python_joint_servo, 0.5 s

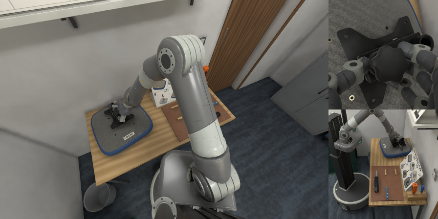R joints -28 42 21 112 73 10 -55, 427 517 183, 6 56 -82, 93 27 26, 46, tips 0 -31 175, 30 30 178, 0 38 179, -30 16 177. Torso joints 856. Base. Head 5 57. Camera 10 165 932, 54 5 -84, 9 -100 0
arm.servo_j([-0.490, 0.725, 0.374, 1.949, 1.273, 0.178, -0.966])
arm.gripper.move(0.046)
arm.move_thumb(0.000, -0.031, 0.175)
arm.move_index(0.030, 0.030, 0.178)
arm.move_middle(0.000, 0.038, 0.179)
arm.move_ring(-0.030, 0.016, 0.177)
torso.move(0.856)
base.move(0.000, 0.000, 0.000)
head.move(0.088, 1.003)

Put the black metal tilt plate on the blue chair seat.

arm.servo_j([-0.143, 0.893, 0.845, 2.041, 1.235, -0.264, -0.903])
arm.gripper.move(0.031)
arm.move_thumb(0.000, -0.005, 0.165)
arm.move_index(0.030, 0.015, 0.174)
arm.move_middle(0.000, 0.022, 0.175)
arm.move_ring(-0.030, 0.005, 0.173)
